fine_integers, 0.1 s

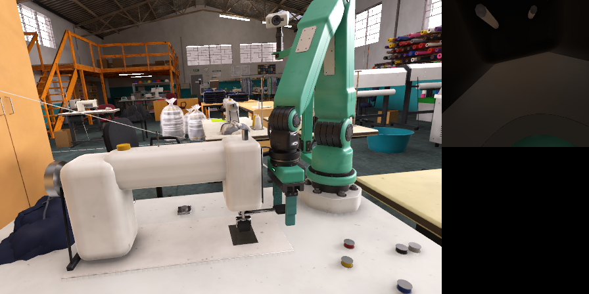R 202 149 826, 1 1 -100, 0 -100 -1, 72. Camera 390 651 1121, -9 -97 -24, -99 11 -6
20211,14868,82557,-31351,-49,-137,7151

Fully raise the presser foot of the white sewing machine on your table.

20208,14862,82758,-31352,-54,-142,7151
